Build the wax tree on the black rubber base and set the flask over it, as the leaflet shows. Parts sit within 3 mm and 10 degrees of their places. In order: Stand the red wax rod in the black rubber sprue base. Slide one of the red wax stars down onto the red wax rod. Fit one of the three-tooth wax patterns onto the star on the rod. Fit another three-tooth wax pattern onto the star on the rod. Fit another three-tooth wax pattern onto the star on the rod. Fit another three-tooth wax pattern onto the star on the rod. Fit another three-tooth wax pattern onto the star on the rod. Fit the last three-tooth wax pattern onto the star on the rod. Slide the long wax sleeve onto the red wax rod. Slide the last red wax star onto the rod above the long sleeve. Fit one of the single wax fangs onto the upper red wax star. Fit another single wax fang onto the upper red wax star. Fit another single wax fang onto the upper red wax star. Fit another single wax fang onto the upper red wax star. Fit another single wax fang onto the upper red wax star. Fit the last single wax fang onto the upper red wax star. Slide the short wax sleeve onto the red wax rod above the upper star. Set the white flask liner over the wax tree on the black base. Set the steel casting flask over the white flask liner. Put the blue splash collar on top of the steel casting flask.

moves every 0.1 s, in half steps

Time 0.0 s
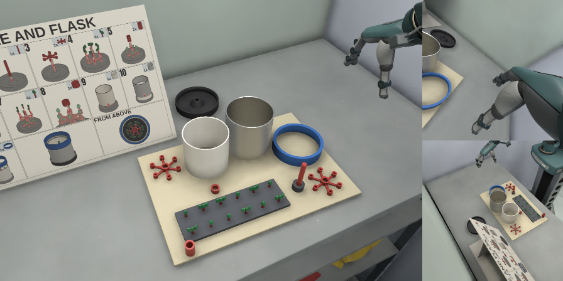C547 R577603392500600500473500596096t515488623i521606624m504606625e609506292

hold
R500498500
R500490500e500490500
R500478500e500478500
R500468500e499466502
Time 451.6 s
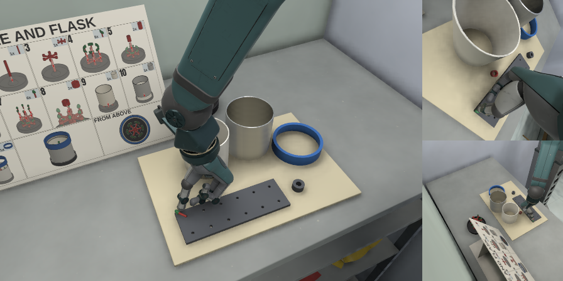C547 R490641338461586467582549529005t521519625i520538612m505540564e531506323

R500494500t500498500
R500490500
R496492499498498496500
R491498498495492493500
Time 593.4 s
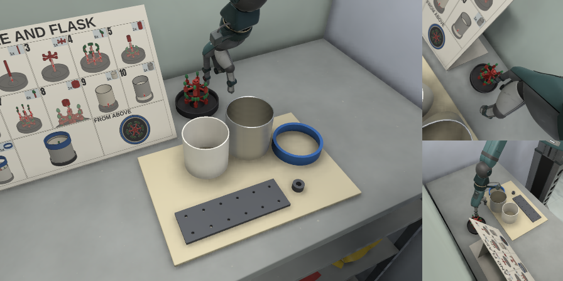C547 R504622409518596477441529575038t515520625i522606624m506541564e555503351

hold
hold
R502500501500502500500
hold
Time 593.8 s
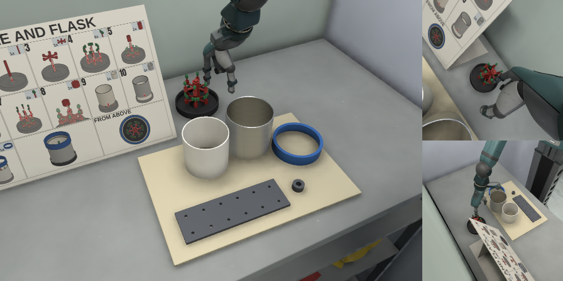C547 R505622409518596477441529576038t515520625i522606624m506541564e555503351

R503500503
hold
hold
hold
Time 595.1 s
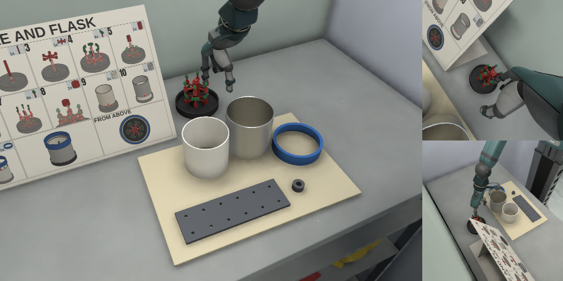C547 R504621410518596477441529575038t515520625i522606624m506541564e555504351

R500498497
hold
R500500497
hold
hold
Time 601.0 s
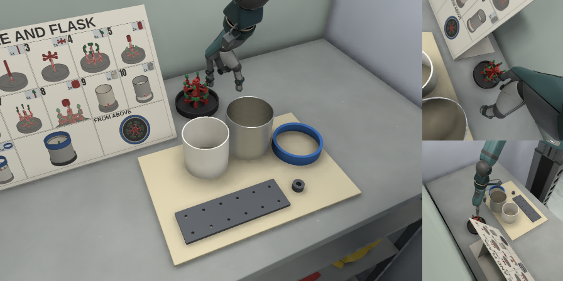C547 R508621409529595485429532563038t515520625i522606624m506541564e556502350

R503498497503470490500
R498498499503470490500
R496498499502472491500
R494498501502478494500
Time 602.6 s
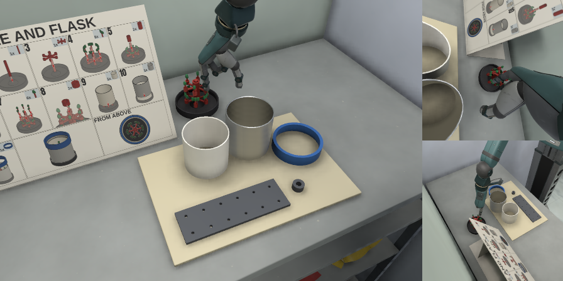C547 R507620409539592497417537542038t515520625i522606624m506541564e554503350

R500500503
R497500503
hold
R499498502
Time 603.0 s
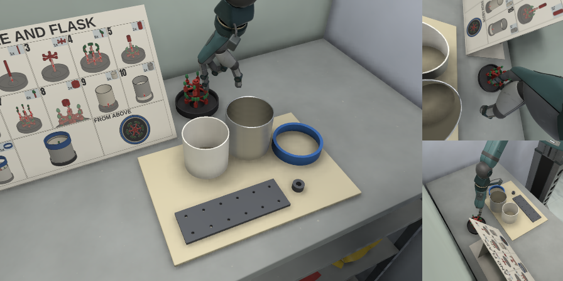C547 R507620409539592497417537542038t515520625i522606624m506541564e554503350

hold
hold
R500500500
hold
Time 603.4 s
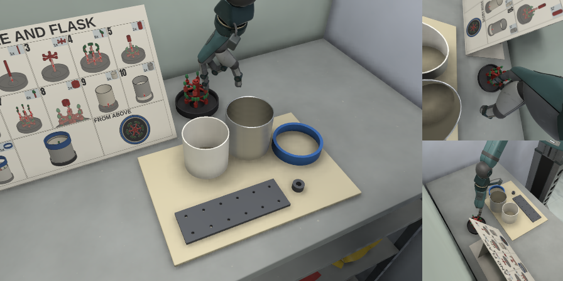C547 R507620409539592497417537542038t515520625i522606624m506541564e554503350

hold
R497500500
hold
hold
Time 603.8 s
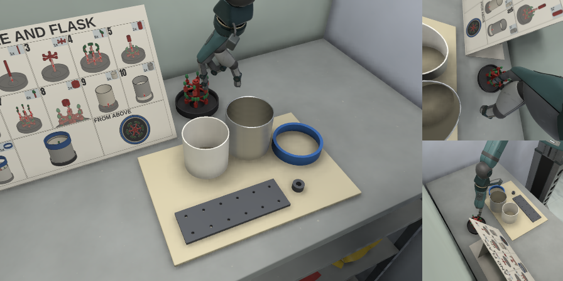C547 R506620409539592497417537542038t515520625i522606624m506541564e554503350

R500500500
R500500500500498500500
hold
R497500500
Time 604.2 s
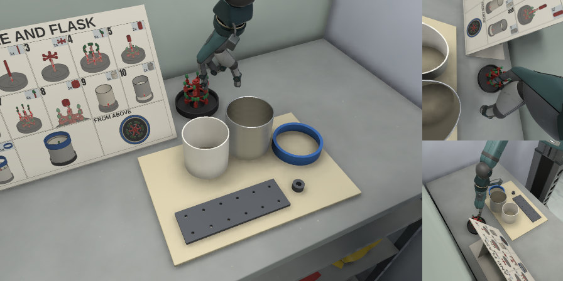C547 R506620409539592497417537542038t515520625i522606624m506541564e554504350

hold
hold
hold
hold
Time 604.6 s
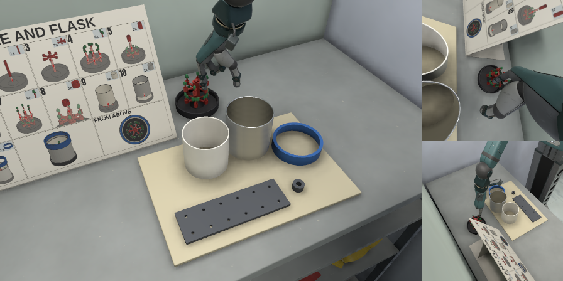C547 R506620409539592497417537541038t515520625i522606624m506541564e554504350

R499500502
hold
hold
hold
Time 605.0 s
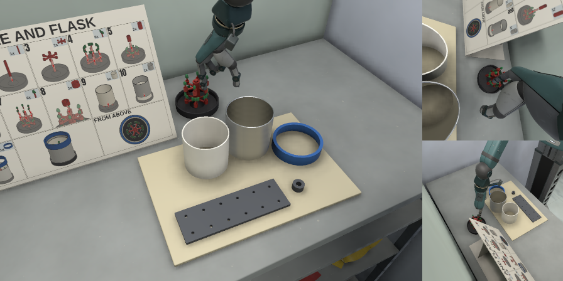C547 R506620409539592497417537541038t515520625i522606624m506541564e554504350

hold
R497500500
hold
hold
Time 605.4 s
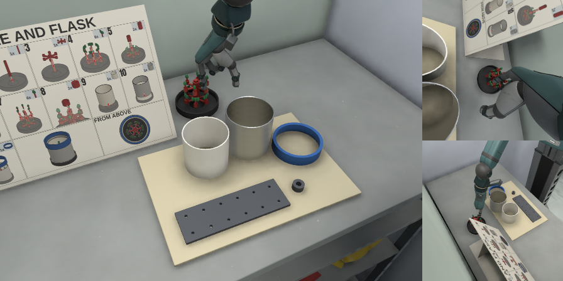C547 R505620409539592497417537541038t515520625i522606624m506541564e553504350

hold
R499498502
hold
hold
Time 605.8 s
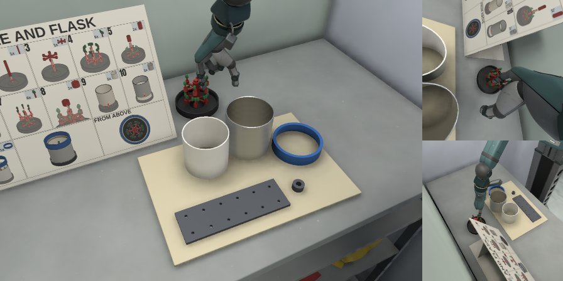C547 R505620410539592497417537541038t515520625i522606624m506541564e553504350

hold
R500500497
hold
R497500497
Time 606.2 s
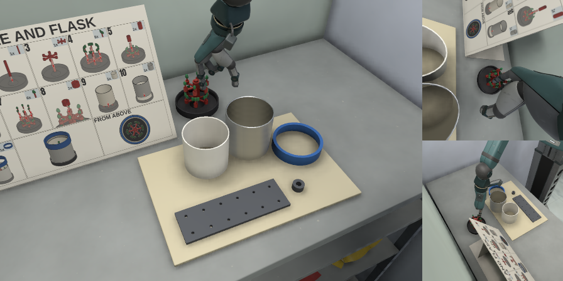C547 R505620409539592497417537541038t515520625i522606624m506541564e553504350

R497500497500498500500
R502500494
R511500493500500500500
R514500496500502500500
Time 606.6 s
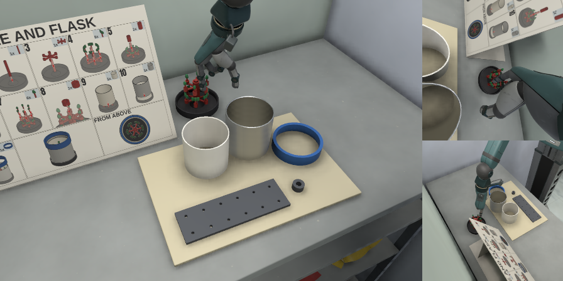C547 R505620408539592498416537541038t515520625i522606624m506541564e553503349

R516500500
R515500504500502500500
R515500507500504500500
R512500510
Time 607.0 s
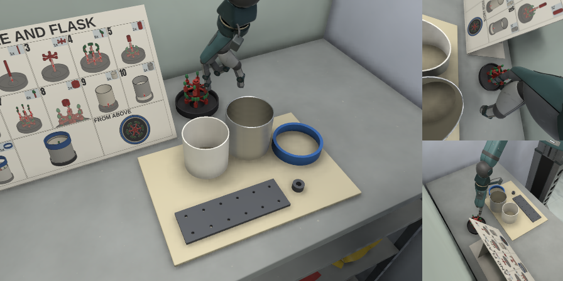C547 R508620409539592497417537543038t515520625i522606624m506541564e555502350

R508500512500502500500
hold
R503500503
hold
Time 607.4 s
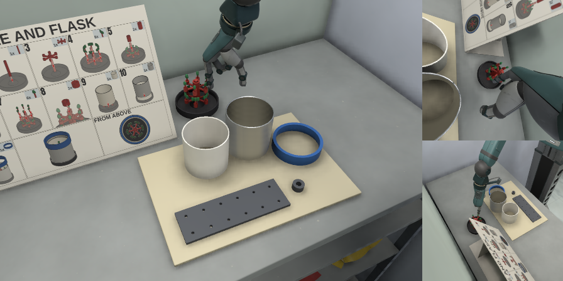C547 R510620410539592497418537543038t515520625i522606624m506541564e555503351

hold
R498500499
R498500496
R497500495
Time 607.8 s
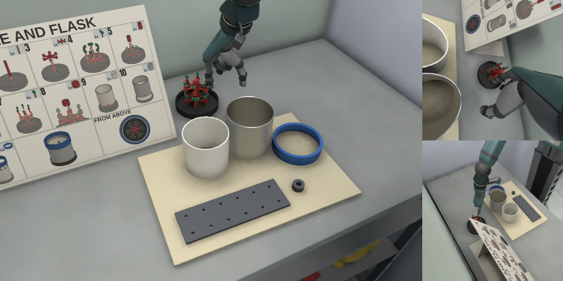C547 R509620410539592497418537543038t515520625i522606624m506541564e555502350

R497500495
R495500493500498500500
R494500495
R495498496
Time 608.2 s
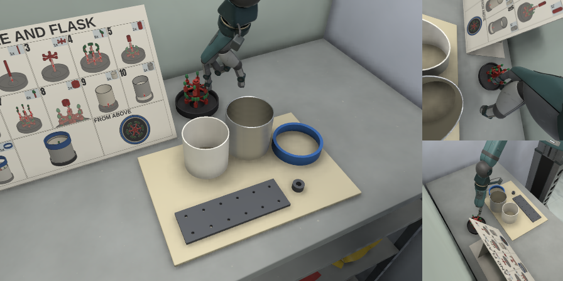C547 R508620409539592497417537543038t515520625i522606624m506541564e555502350

R495500496
R494500498500498500500
R493500499
R493500499
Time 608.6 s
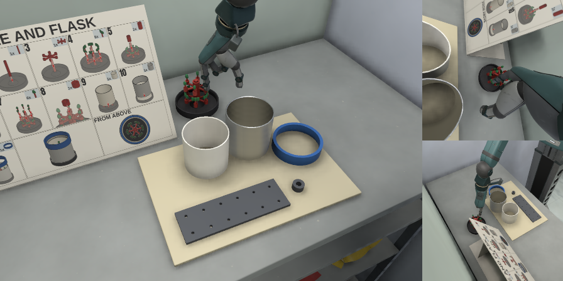C547 R507620409539592497417537542038t515520625i522606624m506541564e554503350

R494500498
R497500500
hold
R499500504
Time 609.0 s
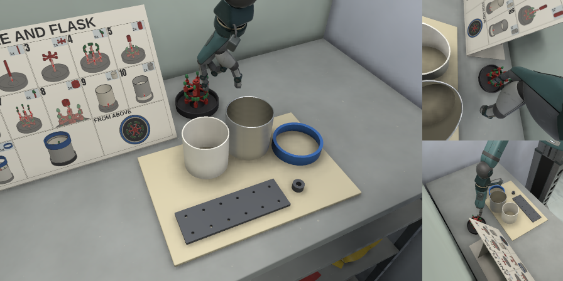C547 R506620409539592497417537542038t515520625i522606624m506541564e554503350

hold
R500498503
R500498503
R500500503
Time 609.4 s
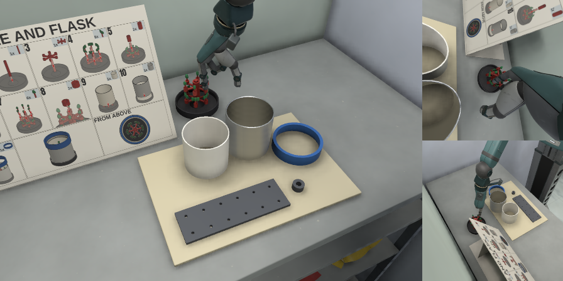C547 R506620409539592497417537542038t515520625i522606624m506541564e554503350

R500502503
hold
hold
R500498500
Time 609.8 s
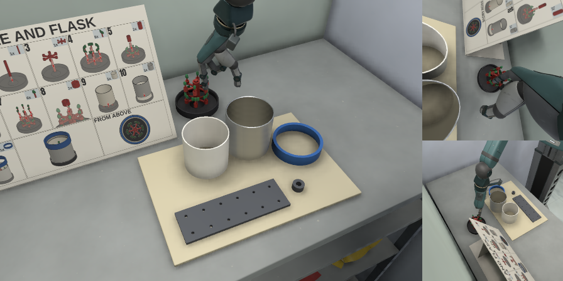C547 R506620410539592497417537542038t515520625i522606624m506541564e554504350

hold
R497500500
hold
hold
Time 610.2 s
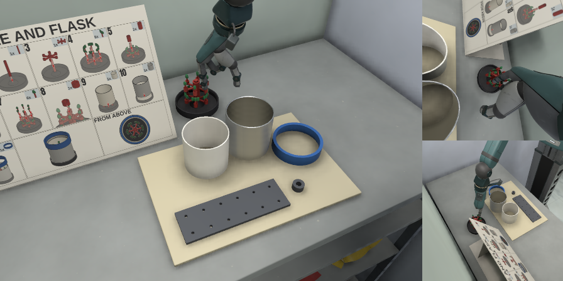C547 R506620410539592497417537542038t515520625i522606624m506541564e554504350

hold
hold
R499498502
hold
